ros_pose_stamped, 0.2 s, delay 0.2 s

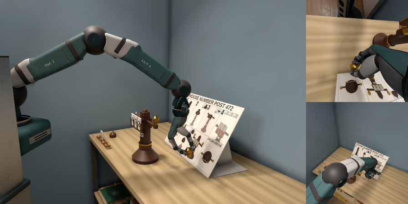R 237 -603 924, -11 -60 -80, 15 78 -61, 17, tips 15 29 124, 24 61 126, 6 62 125. Base. Camera -612 -610 1278, 97 16 -19, 17 -99 0
pose: {position: {x: 0.2369, y: -0.6033, z: 0.9242}, orientation: {x: -0.086, y: -0.944, z: 0.318, w: 0.028}}
gripper: {position: 0.0173}
thumb: {thumb_x: 0.0147, thumb_y: 0.0292, thumb_z: 0.1241}
index: {index_x: 0.0243, index_y: 0.0613, index_z: 0.1257}
middle: {middle_x: 0.0063, middle_y: 0.0618, middle_z: 0.1255}
base: {forward: 0.0000, left: 0.0000, turn_left: 0.000}

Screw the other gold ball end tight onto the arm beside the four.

pose: {position: {x: 0.2558, y: -0.5878, z: 1.0366}, orientation: {x: -0.026, y: -0.947, z: 0.320, w: 0.007}}
gripper: {position: 0.0024}
thumb: {thumb_x: 0.0158, thumb_y: 0.0423, thumb_z: 0.1211}
index: {index_x: 0.0226, index_y: 0.0540, index_z: 0.1237}
middle: {middle_x: 0.0061, middle_y: 0.0555, middle_z: 0.1227}
